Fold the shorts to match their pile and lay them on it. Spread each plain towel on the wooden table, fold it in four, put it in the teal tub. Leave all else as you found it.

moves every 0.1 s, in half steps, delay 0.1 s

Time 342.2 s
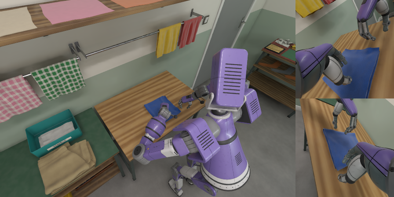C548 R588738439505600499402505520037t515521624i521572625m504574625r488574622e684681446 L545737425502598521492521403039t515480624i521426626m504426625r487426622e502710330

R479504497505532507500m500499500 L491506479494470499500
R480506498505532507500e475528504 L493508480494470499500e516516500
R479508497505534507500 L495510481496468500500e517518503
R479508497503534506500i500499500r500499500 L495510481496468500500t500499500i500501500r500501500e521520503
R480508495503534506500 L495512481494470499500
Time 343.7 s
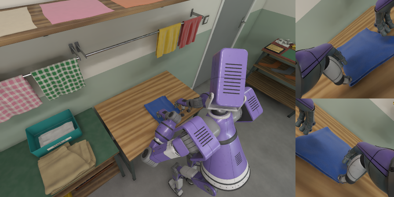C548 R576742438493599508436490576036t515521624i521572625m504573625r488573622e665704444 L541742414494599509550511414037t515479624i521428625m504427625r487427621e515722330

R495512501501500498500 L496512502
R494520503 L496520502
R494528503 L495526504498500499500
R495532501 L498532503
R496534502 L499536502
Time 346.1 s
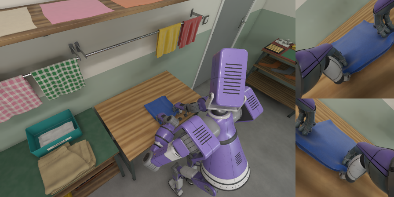C548 R573756439493599510436488576015t516537621i521564624m504568623r488568622e665708441 L540756415494599510550512414017t516465621i521436624m504432624r488433622e517724324

Rt502519492m500492498r500496500 Lt502481492i499513496m500508498r500503500
R499504502502500501500t502516493i500485496m500493499r500496500 L499504502502500501500t501487495i500511497m500507499r500504500
R498506503502500501500t501514494i500486496r500496500 L495504504503500502500t501489496i500511498r500504500
R497506505501500503500t501512495i500487496r500496500 L495504504t501490497i500510498r500504500
R497506505501500503500t500510497i499488497m501495500r500496500 L498506503502500501500t500493498i500509498m500504500r500503500
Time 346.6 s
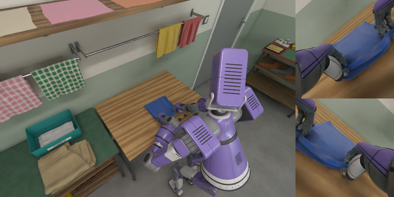C548 R573756440490599512436485575006t517541620i521562624m504562623r488562622e665709440 L539756416493599513550515414002t517457620i521441624m504439623r488439621e517724324

R497506505503500502500t501512496m501495499 L497506505503500502500t500494498i500507498r500503500
R497506505t501514495i499487496m500495499 L497506505t500495499r500503500
R497506505502500501500t501518493i500485495m500494498r500498500 L495506504502500501500t500494498i499507498m500503500
R497506505502502501500t502519492i500484494m500493498 L495506504502500501500t500489496i499510497m501504499
R497506505502502501500t502523489i499481493m500492497r500498500 L495506504501498503500t501485494i499512496m501505499r500501500
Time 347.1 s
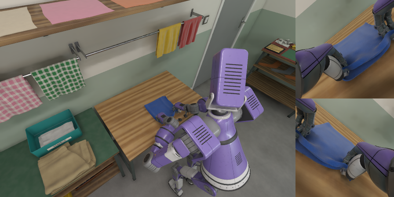C548 R572756441488598514436481575005t517541621i521561625m504560624r488558622e666709440 L539756417492598516549518415002t517458621i521442624m504441624r488443622e517724323

R497506505503500502500t503527486i499478491m500490496 L495506504502498504500t502476488i499517493m501508497r500501500
R497506505r500498500 Lt502474487i499519492m500508497r500502500
Rt503528485i499478490m501490496 Lt503473486i500520492m500508497
R499504502500500500500i496478491m501490496 L497506501500500500500t504473485i501521491m500509496r500502500
Rt503529485m501489496r500499500 L497508501t503472484
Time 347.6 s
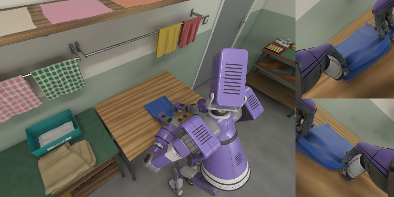C548 R571756441487598516437479574002t517542622i525559625m504559624r488555622e666709440 L538756418490598518549521416000t518457622i522442625m504443624r488445622e518724323

R501506503r500498500 L499508502t502472484i496522490m501509496r500502500
Rt506529484i502477490m501489496
Rt506530484r500498500 L500506500t501471484i495521491
Lm500509497
Ri502477490m501489495 Li495522491r500501500
Rr500498499 Li497523490
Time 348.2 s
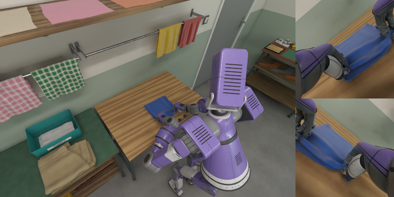C548 R571755441486598517436479574002t513542622i518559625m503558625r488554622e666709440 L539756418490598519549521416000t519456622i522442625m505445623r488447622e518724323

Rt506531483m501488495 Lt502470483i498524489m500509496r500501500
Lr500501500
Ri499476489
R499506502 L497506501
R497502505498500499500 L496502502497500498500
R495494509497500498500r500498500 L493494508
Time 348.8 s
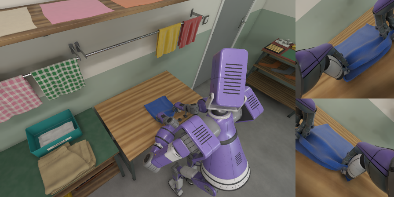C548 R571755442487598517437479574001t515541622i522558625m503557625r488553622e666709440 L538756418490598518549521416000t519457622i523442626m504446624r488449622e518724323

R492486514495500497500i498477490 L490486513496500500500
R489478515495500497500 L488478516494500499500
R488472516496502495500t505532483m501488495 L487472518495500497500
R487470518494502494500i500477489 L487470518493500496500
R485470521492500493500t506533482 L485470521491500495500r500501500
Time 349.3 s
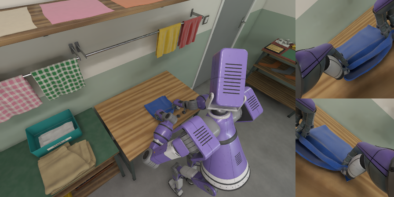C548 R569750445490599512436484576001t513541622i519557626m503557625r487551622e663708442 L536750421492599514550516415000t519457622i523442626m504446624r488449622e516723328

R484472523492500493500i500476489m502488494r500499500 L484472523491500495500
R484472523491500492500 L483470525490500494500
R484474523489500491500 L481474524488500493500
R480474526489500491500 L480474526488500493500
R480476526489500491500e472478521 L482476527488500493500
